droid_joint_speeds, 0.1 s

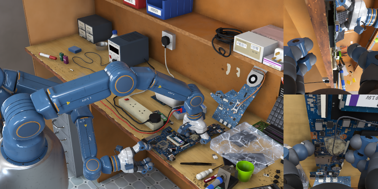R joints 7 69 -22 49 8 48 -110, 661 -316 820, 19 5 -98, -2 100 5, 49, tips 0 -36 108, 15 37 110, -15 35 110. L joints -9 118 42 83 160 95 -63, 443 -273 803, 96 -29 0, 0 -1 100, 51, tips 0 38 116, 15 -36 117, -15 -36 117. Torso joints 169. Camera -288 -1274 1800, 50 70 -50, 81 -59 -2

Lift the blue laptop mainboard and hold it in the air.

[-0.07, -0.39, 0.02, 0.88, -0.03, -0.49, -0.09, 0.70, 0.000, 0.000, 0.000, 0.000, 0.000, 0.000, 0.000, 0.000, 0.000, 0.00, 0.00, 0.00, 0.00, 0.00, 0.00, 0.00, 0.55, 0.000, 0.000, 0.000, 0.000, 0.000, 0.000, 0.000, 0.000, 0.000, 0.000]
